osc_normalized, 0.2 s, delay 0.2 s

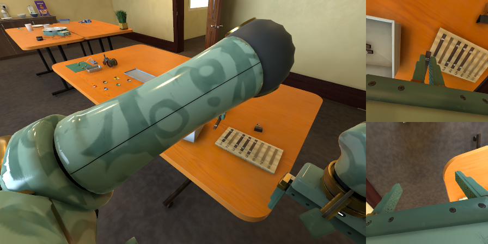R 438 -2 887, 0 -1 -100, 0 100 -1, 110. L 642 345 848, 14 -1 -99, 34 -94 5, 9. Camera 197 64 1225, 52 58 -63, 75 -66 0

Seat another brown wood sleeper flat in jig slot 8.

[0.000, -0.001, 0.000, 0.000, 0.000, 0.000, -1.00, 0.108, -0.253, -0.072, -0.029, -0.003, -0.058, 0.86]
